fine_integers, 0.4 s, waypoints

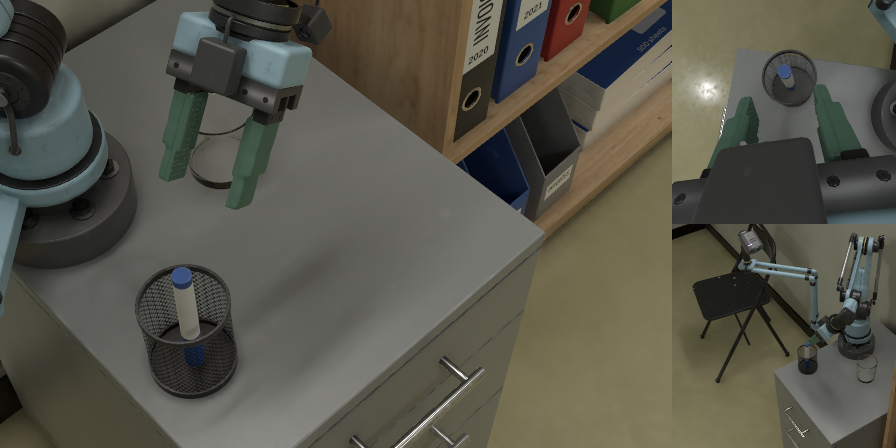R 182 -129 810, -27 -55 -79, -90 44 0, 52. Camera 292 -677 1476, -1 60 -80, 100 2 1
18246,-12918,80964,13477,-21615,4591,5165

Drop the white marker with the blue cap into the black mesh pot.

done
